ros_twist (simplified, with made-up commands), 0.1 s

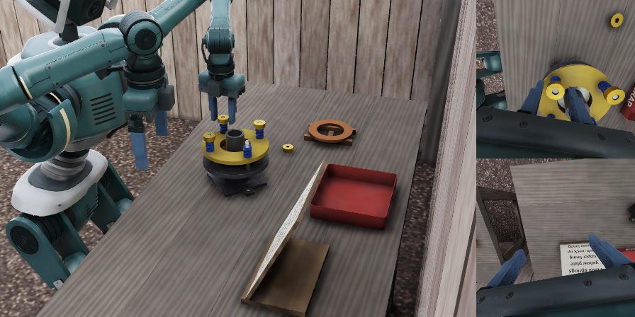R 376 -299 349, -1 -1 -100, -16 99 -1, 110. L 320 192 157, 0 0 -100, 99 -11 0, 41. Base. Camera 861 -1167 898, -30 81 -51, 94 33 -3

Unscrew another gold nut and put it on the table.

right_twist: {linear: {x: 0.000, y: 0.000, z: 0.000}, angular: {x: 0.00, y: 0.00, z: 0.00}}
right_gripper: {position: 0.110}
left_twist: {linear: {x: 0.000, y: 0.000, z: 0.000}, angular: {x: 0.00, y: 0.00, z: -1.85}}
left_gripper: {position: 0.041}
cmd_vel: {linear: {x: 0.000, y: 0.000}, angular: {z: 0.00}}
